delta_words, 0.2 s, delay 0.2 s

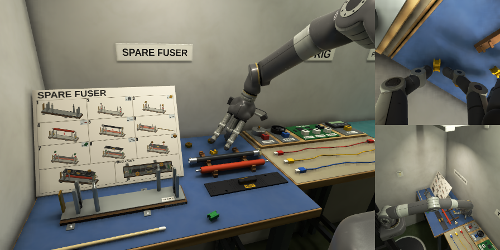R 196 407 865, -26 95 15, -50 0 -87, 20, tips 0 -23 176, 30 125 157, 0 20 178, -30 123 159. Camera 440, 1 39 92, 100 -3 0

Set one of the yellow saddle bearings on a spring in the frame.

R down 10 tipaway 0 close 20t500507499i500499501m500492498r500500499
